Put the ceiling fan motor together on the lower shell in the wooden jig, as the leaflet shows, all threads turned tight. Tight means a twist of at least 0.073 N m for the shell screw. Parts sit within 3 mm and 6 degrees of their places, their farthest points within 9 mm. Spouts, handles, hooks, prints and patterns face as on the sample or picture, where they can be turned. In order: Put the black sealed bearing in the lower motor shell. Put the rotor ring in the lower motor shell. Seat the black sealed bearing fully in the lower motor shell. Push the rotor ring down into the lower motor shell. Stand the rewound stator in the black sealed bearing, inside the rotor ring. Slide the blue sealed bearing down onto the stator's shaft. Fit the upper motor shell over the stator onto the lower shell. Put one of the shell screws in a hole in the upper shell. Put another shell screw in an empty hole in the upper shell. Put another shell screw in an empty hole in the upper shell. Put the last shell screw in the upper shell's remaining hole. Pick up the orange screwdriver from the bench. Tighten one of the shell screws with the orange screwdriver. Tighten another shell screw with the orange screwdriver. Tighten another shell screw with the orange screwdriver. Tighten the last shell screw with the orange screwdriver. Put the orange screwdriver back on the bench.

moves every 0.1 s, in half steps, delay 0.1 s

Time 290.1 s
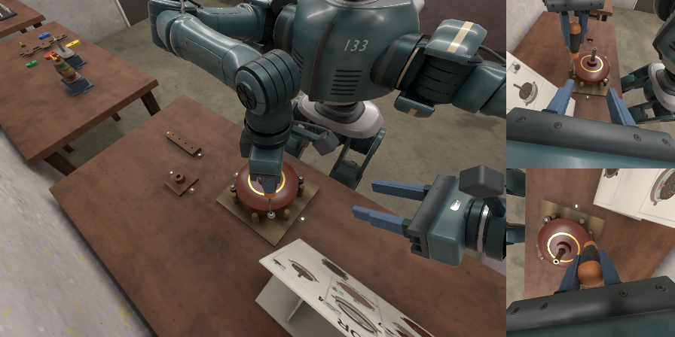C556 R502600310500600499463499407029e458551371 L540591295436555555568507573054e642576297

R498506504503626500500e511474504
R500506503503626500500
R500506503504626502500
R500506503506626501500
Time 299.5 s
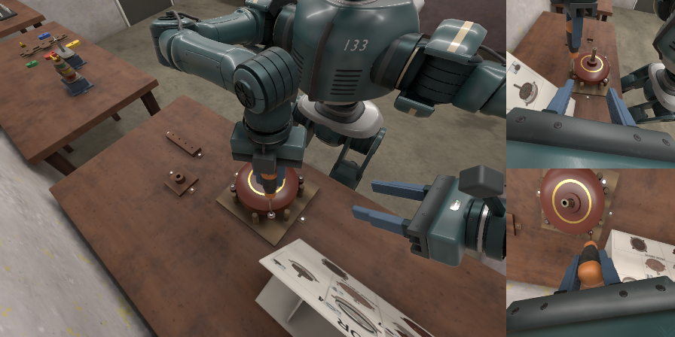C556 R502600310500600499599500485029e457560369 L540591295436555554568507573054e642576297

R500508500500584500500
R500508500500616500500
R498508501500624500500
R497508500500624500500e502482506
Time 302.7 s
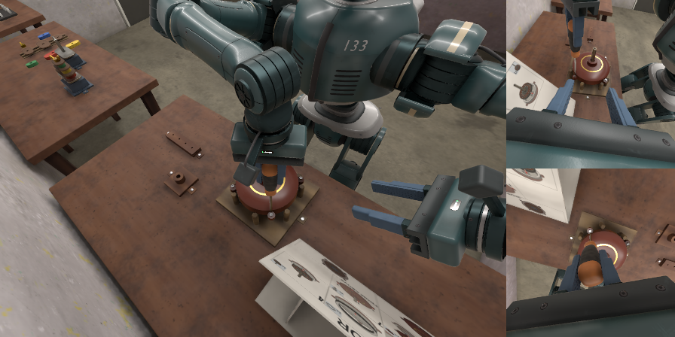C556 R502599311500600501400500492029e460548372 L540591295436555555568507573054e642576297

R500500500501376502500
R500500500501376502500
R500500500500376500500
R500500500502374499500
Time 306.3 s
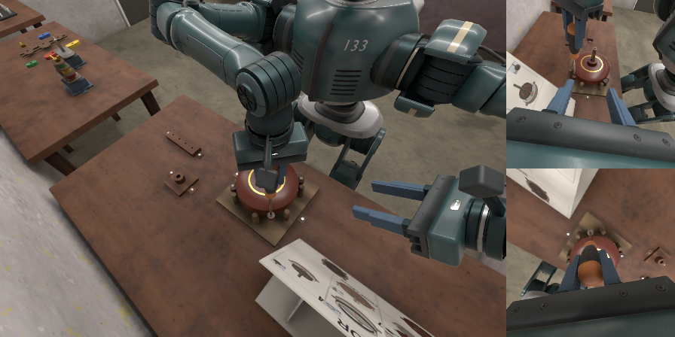C556 R502601310500600499400500506029e460548372 L540591295436555554568507573054e642576297

R501508502504588499500
R501508502504542499500
hold
hold
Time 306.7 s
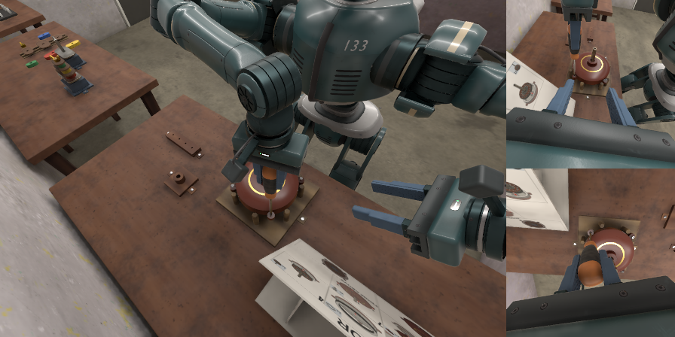C556 R502601310499600500407499538029e461547372 L540591295436555554568507573054e642576297

R500496503503492497500
R501484504503464497500
R503476507504426499500
R505478509503400500500
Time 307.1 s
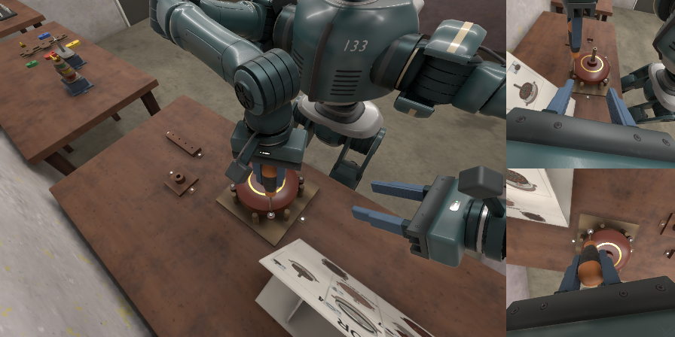C556 R502598311500600501401500512029e460548372 L540591295436555555568507573054e642576297

R510482512500388500500
R515482519500384500500
R521484526500386500500e494502502
R525486531500384500500e494502502
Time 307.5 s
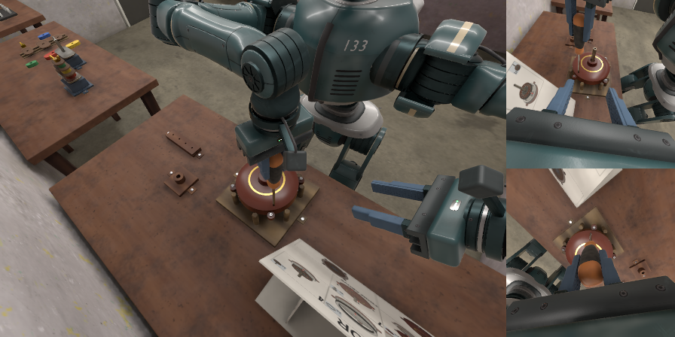C556 R506594315499600501429500429029e459549372 L540591295436555555568507573054e642576297

R528488534500384500500e494504502
R530492537502384499500
R532494536502384499500
R533496538502384499500
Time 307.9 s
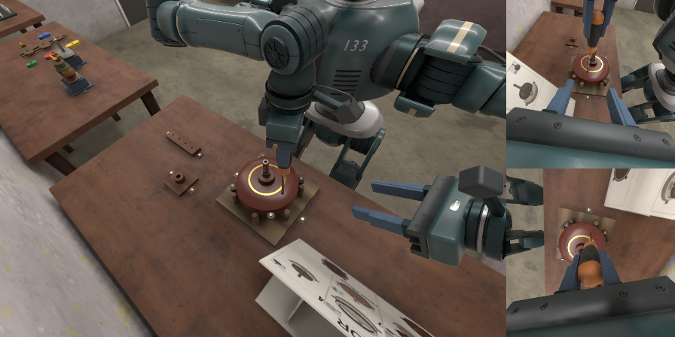C556 R511592322499600500494500400029e458551372 L540591295436555555568507573054e642576297

R533500538500384500500e499504498
R533504538500384500500e501494502
R529506536501386502500e500504497
R528508531501386502500e501518492
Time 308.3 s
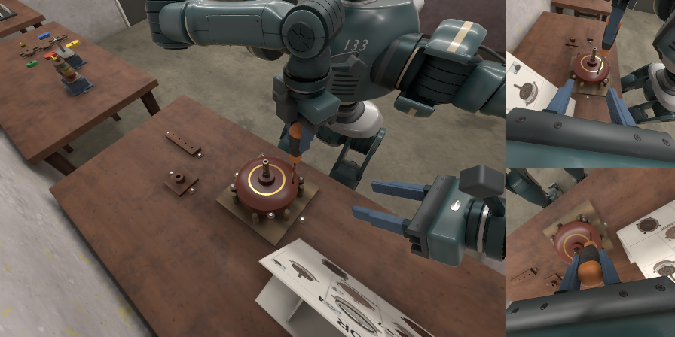C556 R518593330499600499570500429029e458552371 L540591295436555555568507573054e642576297

R524512527502386499500e502506496
R520514522502384499500e500506497
R515514516500384500500e499518493
R510516510500394500500e500530487
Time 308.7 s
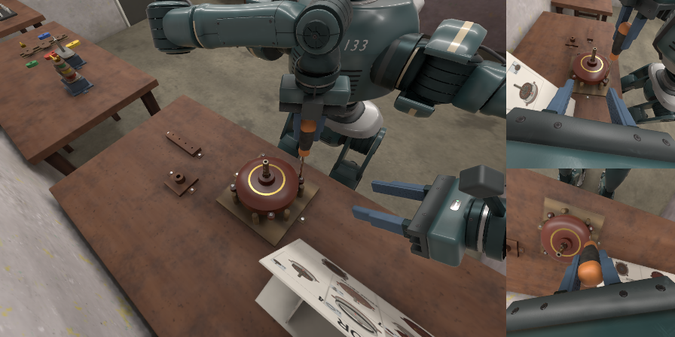C556 R522596335500600499599500513029e458555370 L540591295436555555568507573054e642576297

R504510505500432500500
R501504502500474500500
hold
hold
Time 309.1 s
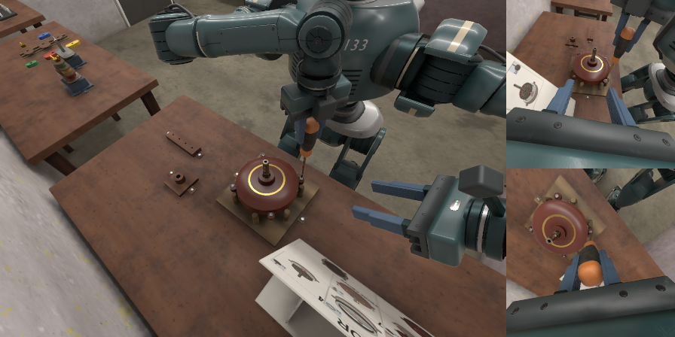C556 R523597335501600499594500533029e457558369 L540591295436555555568507573054e642576297

R500504503500500500500
R500510503500496500500
R500516503500480500500
R500518500500474500500
R500512500500522500500
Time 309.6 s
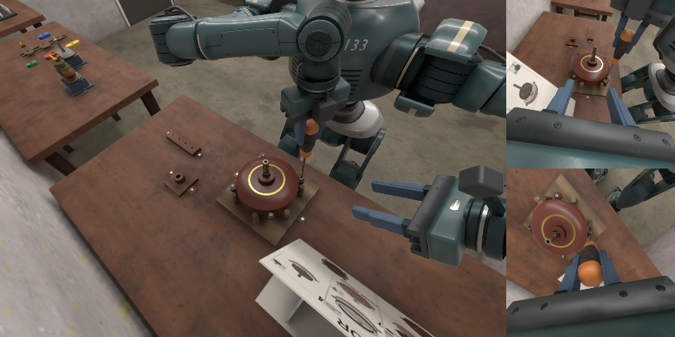C556 R522599335500600499591500541029e457560369 L540591295436555555568507573054e642576297

R499512498500584500500
R497512500500616500500
R497512500500624500500e500472513
R497512500500626500500e501468514
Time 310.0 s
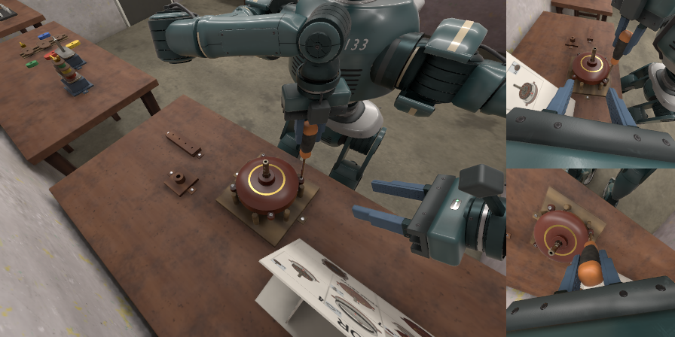C556 R522599336500600499599500486029e457555371 L540591295436555554568507573054e642576297

R497512500500626500500e503468513
R497512500501628502500
R497512500501626502500
R496512501501626502500
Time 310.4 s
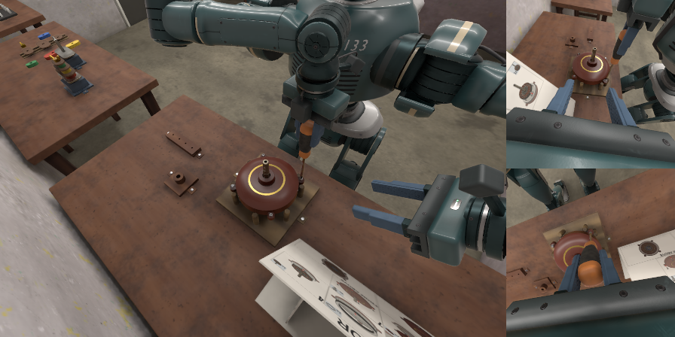C556 R523599336500600499541499409029e458548373 L540591295436555554568507573054e642576297

R497510503500624503500
R497510503503626503500e515458516
R497510503503626503500
R497510503503626503500
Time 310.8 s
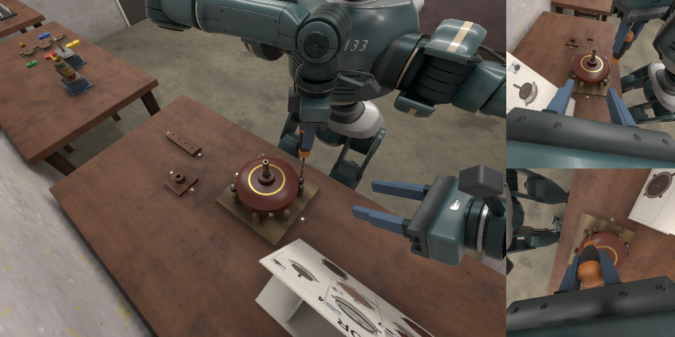C556 R523599336500600500466500406029e460540377 L540591295436555555568507573054e642576297

R497510503503626503500
R498510501504626502500
R498510501504626502500e529456517
R500510503503624503500
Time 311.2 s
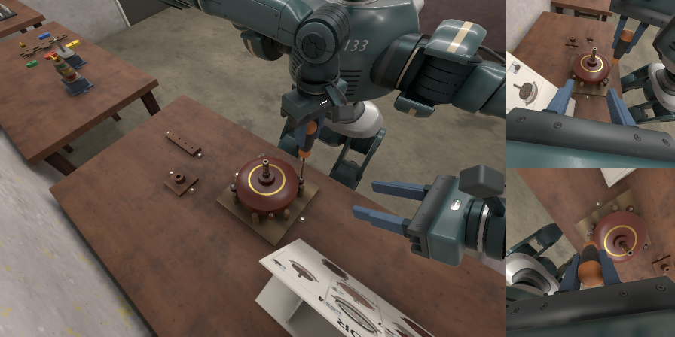C556 R523599336501600500406501467029e464532380 L540591295436555555568507573054e642576297

R500510503501626502500
R498510501503628500500
R497510500503626500500
R500510500503624500500
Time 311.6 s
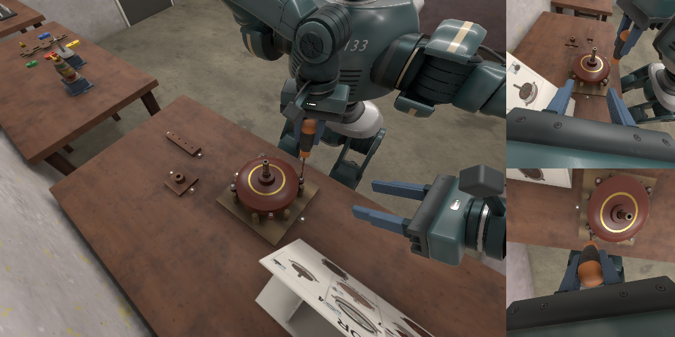C556 R523600336501600500415501552029e470524385 L540591295436555555568507573054e642576297

R500508500500616500500e546460522
R500508500500576500500
R500508500500534500500
hold
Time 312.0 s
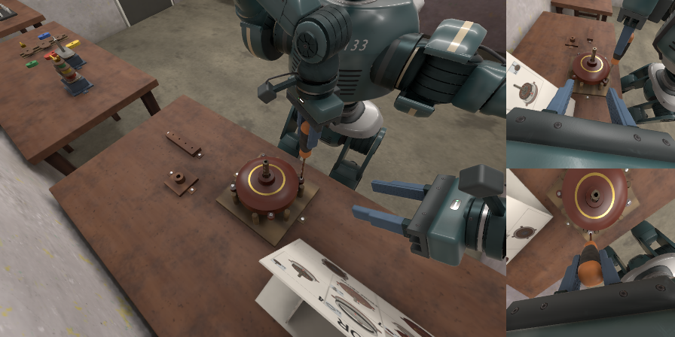C556 R523600336501600500464500593029e476518388 L540591295436555554568507573054e642576297

hold
R500498500500476500500
R500490500500448500500
R498488501501416502500
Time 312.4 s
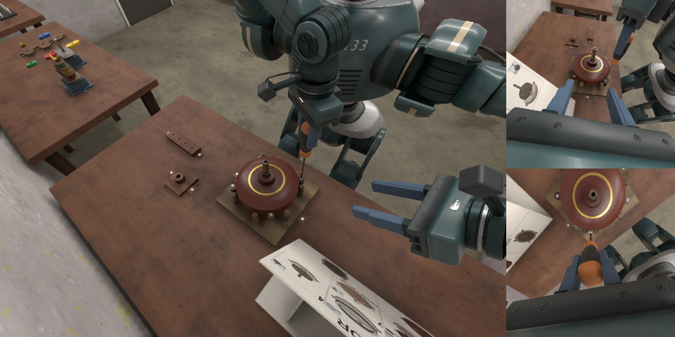C556 R523599336501600501450500586029e475520388 L540591295436555555568507573054e642576297

R498494501501392502500
R501500502500380500500
R501500502500376500500
R498500501500374500500e472540479
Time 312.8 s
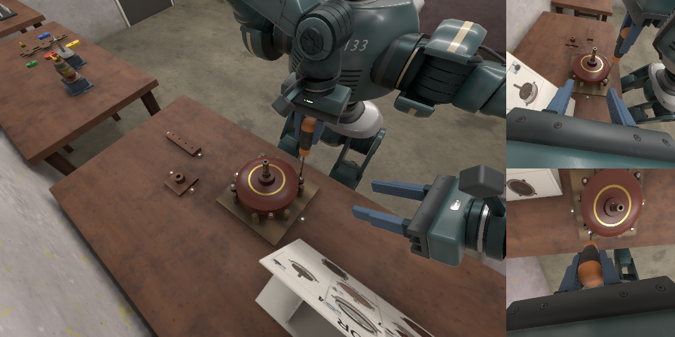C556 R523598336500600501405500533029e467528383 L540591295436555554568507573054e642576297

R498500501501376502500
R500500500500376500500
R500500500502374499500
R500500500502374499500
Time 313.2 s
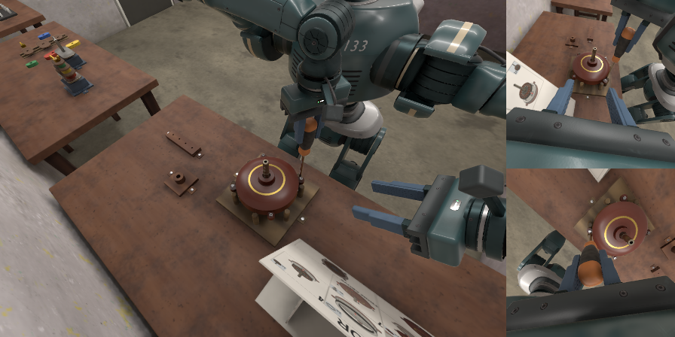C556 R522598336499600500416500446029e462537378 L540591295436555554568507573054e642576297

R500500500501376502500e488534482
R500502500500376500500
R500502500500374500500
R500500500500376500500
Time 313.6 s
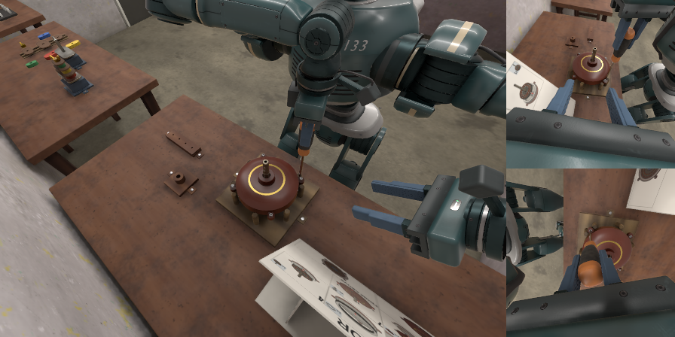C556 R522598336499600500489500401029e459545375 L540591295436555554568507573054e642576297

R502500499500376500500
R502500499500374500500e496532485
R502500499501374502500
R500500500500374500500
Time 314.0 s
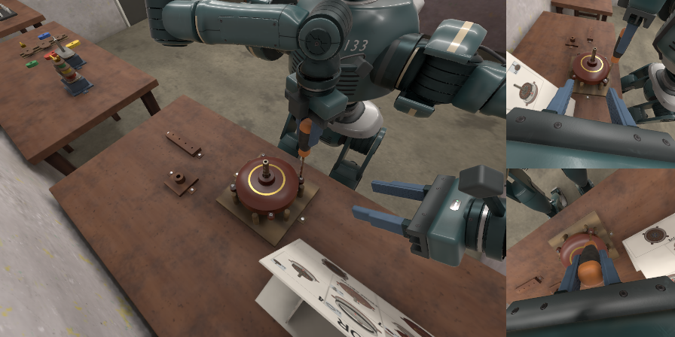C556 R522598335500600499571500430029e457552371 L540591295436555555568507573054e642576297

R500500500500376500500
R500500500500376500500e497526493
R503500500500382500500e502500499
R502500499500424500500
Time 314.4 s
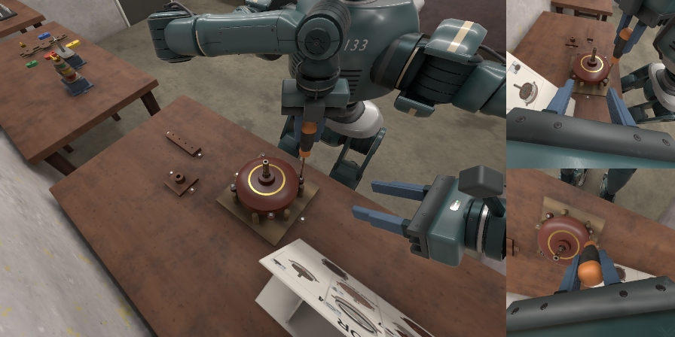C556 R522598335501600499599500511029e457557370 L540591295436555555568507573054e642576297

hold
R500500500500496500500
hold
hold
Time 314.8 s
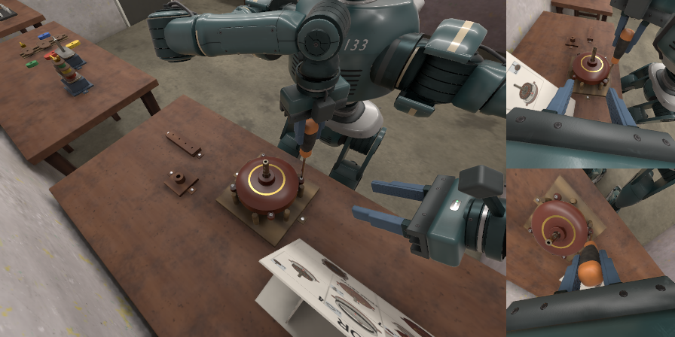C556 R522598335501600499594500533029e457557370 L540591295436555555568507573054e642576297

hold
R500508500500480500500
R500516500500472500500
R498514501500520500500e498496504
R500510500500582500500
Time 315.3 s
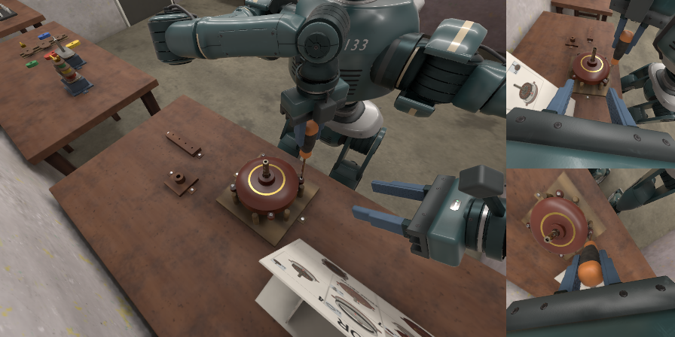C556 R522599335501600499591500542029e457557370 L540591295436555555568507573054e642576297

R497510500500616500500
R497510500500624500500
R497510500500628500500e503466513
R497508500500626503500e509460514
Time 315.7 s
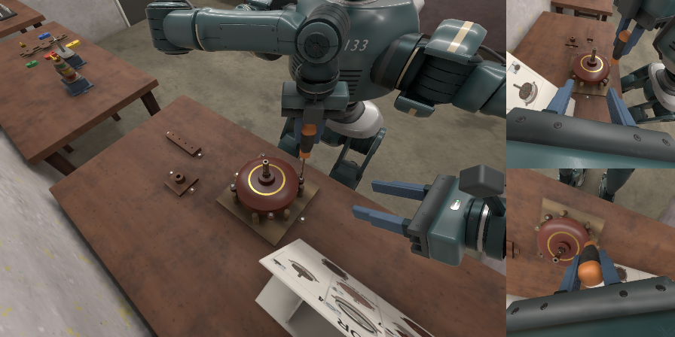C556 R522599336501600499589499454029e457551372 L540591295436555554568507573054e642576297

R497508500500626503500e510462512
R496508501500626503500e511464514
R496508501501626502500e513462516
R496508501501626502500
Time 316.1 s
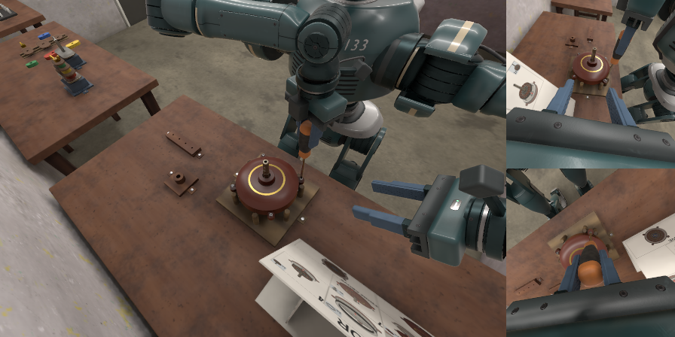C556 R522599336500600499532499405029e459544376 L540591295436555555568507573054e642576297

R497508503503626503500
R497508503503626503500
R497508503503626503500e525456515
R497508503503628503500e528454519
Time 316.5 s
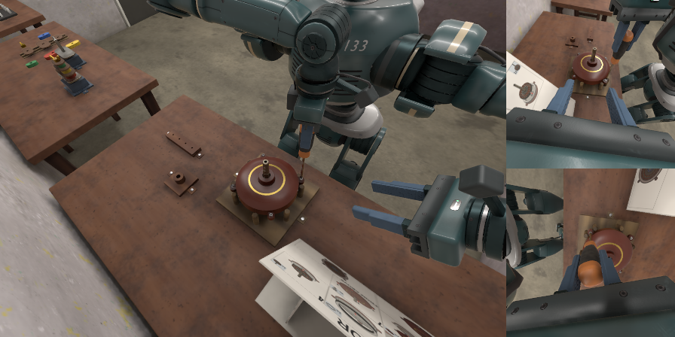C556 R523600336501600500447500415029e462536379 L540591295436555555568507573054e642576297

R497508503503626503500e532456518
R498508501503626503500e532458518
R498508501504626502500e535458518
R498508501504626502500
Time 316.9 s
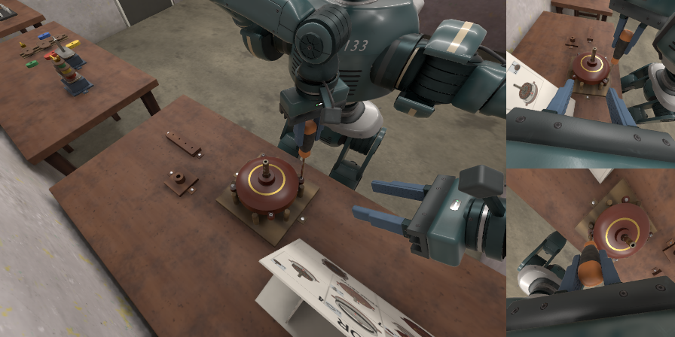C556 R523600336501600500400501498029e468527383 L540591295436555555568507573054e642576297

R498508501501626502500
R500506503501626502500
R498506501501626502500
R499504498501614502500e552464522
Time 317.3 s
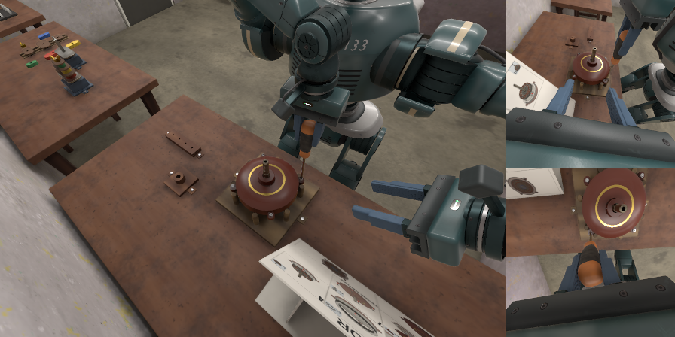C556 R523600336501600500436501577029e476519388 L540591295436555555568507573054e642576297

R499498498501554502500
R500490500501484502500
R498488501500424500500
R500494503500392500500
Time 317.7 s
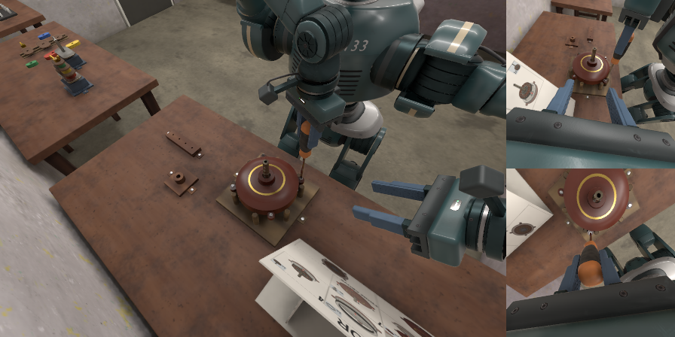C556 R523599336501600501444499583029e476519389 L540591295436555555568507573054e642576297

R500500503500378500500
R500500500501376502500e464538475
R500500500500376500500
R500500500500374500500
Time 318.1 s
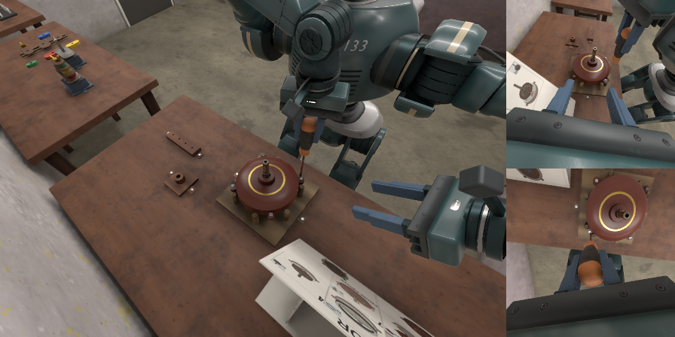C556 R522598336500600501401499511029e468527384 L540591295436555554568507573054e642576297

R498502501502374499500
R498500501501376502500e478538479
R500500500501376502500
R500500500500376500500
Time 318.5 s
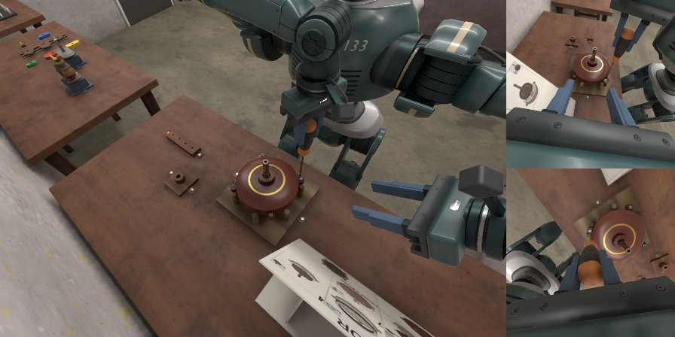C556 R522598336499600501430500429029e462535379 L540591295436555555568507573054e642576297

R500502500502376499500
R500500500500376500500e486536483
R502500499500376500500
R502500499501374502500
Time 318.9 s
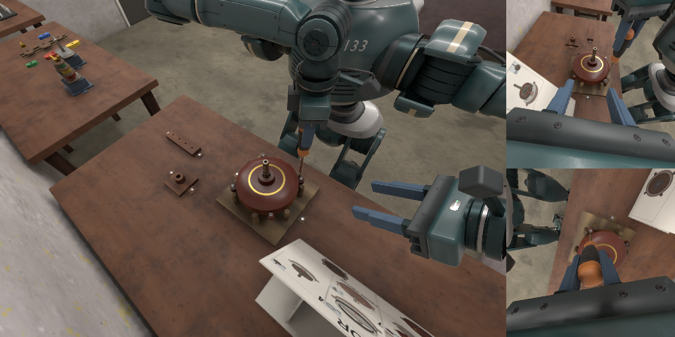C556 R522598336499600499511499401029e459544375 L540591295436555555568507573054e642576297

R500502500501374502500
R500500500500374500500e493534488
R502500499500376500500
R502500499500374500500
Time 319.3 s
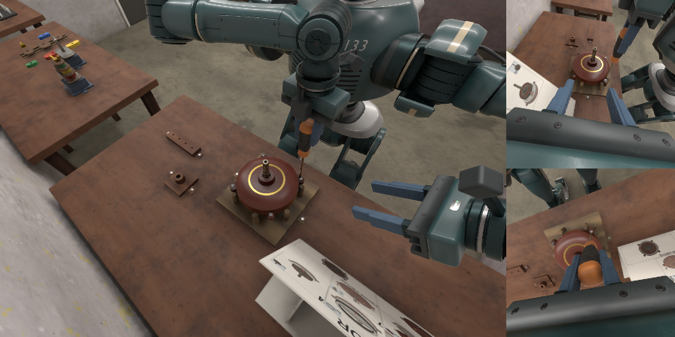C556 R522598336500600499585500447029e457552372 L540591295436555555568507573054e642577297

R503500500502374499500
R501500502500384500500
R500500500500424500500e501512494
hold
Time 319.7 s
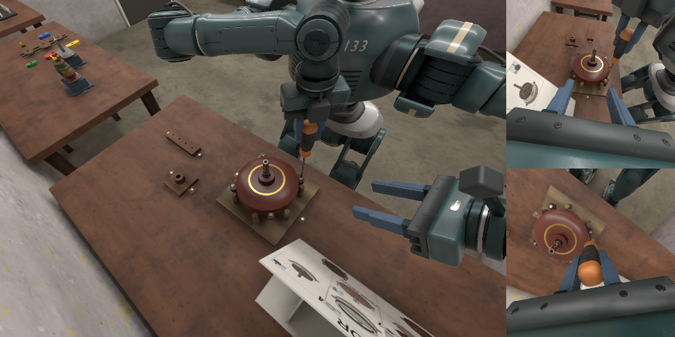C556 R522598335501600499595499531029e457558370 L540591295436555554568507573054e642576297

R500500500501494502500
hold
R500498500500500500500
R500500500499498498500
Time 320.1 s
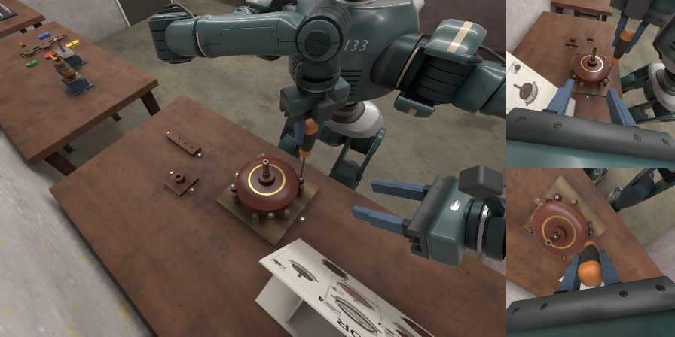C556 R522598335500600499594500534029e457557370 L540591295436555555568507573054e642576297

R502508499499482498500
R502516499500474500500
R500514500500522500500
R500510500500582500500
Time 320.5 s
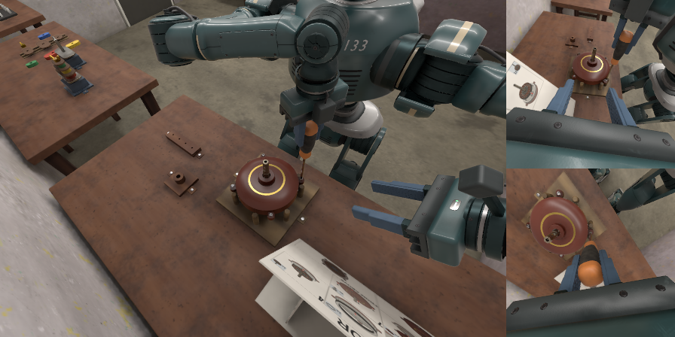C556 R522599335501600499591500542029e457559369 L540591295436555554568507573054e642576297

R499510498500616500500
R499510498500626500500
R497510500498626501500e503466513
R497510500498626501500e504462515
